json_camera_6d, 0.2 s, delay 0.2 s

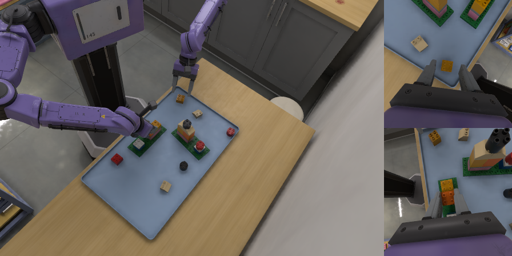R -159 -5 1074, 24 7 97, 78 57 -24, 30. L -43 -155 1188, -20 81 56, -97 -26 3, 56. Base. Camera 1030, 10 -48 -87
{"right": {"position": [-0.159, -0.005, 1.074], "rotation": [0.572, -0.816, -0.084, 0.784, 0.574, -0.236], "gripper": 0.030}, "left": {"position": [-0.043, -0.155, 1.188], "rotation": [-0.166, 0.534, -0.829, -0.966, -0.255, 0.030], "gripper": 0.056}, "base": [0.000, 0.000, 0.000]}

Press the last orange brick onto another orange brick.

{"right": {"position": [-0.159, -0.004, 1.077], "rotation": [0.576, -0.814, -0.076, 0.784, 0.577, -0.229], "gripper": 0.000}, "left": {"position": [-0.043, -0.147, 1.197], "rotation": [-0.166, 0.535, -0.828, -0.966, -0.256, 0.028], "gripper": 0.056}, "base": [0.000, 0.000, 0.000]}
